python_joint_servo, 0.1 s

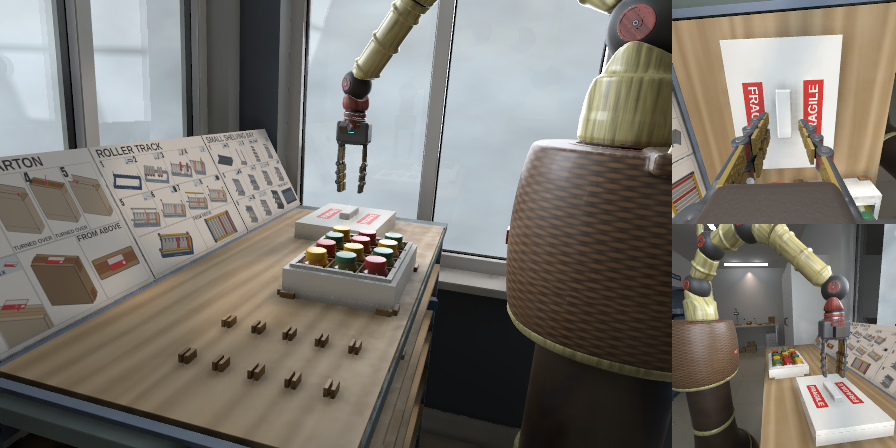R joints 23 45 31 60 0 44 59, 679 -278 150, -1 0 -100, -99 -14 0, 44. Torso joints 418. Base. Camera 102 972 395, 43 -87 -26, -89 -46 6
arm.servo_j([0.407, 0.780, 0.547, 1.051, -0.001, 0.762, 1.024])
arm.gripper.move(0.044)
torso.move(0.418)
base.move(0.000, 0.000, 0.000)

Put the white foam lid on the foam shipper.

arm.servo_j([0.407, 0.791, 0.548, 1.046, 0.000, 0.755, 1.023])
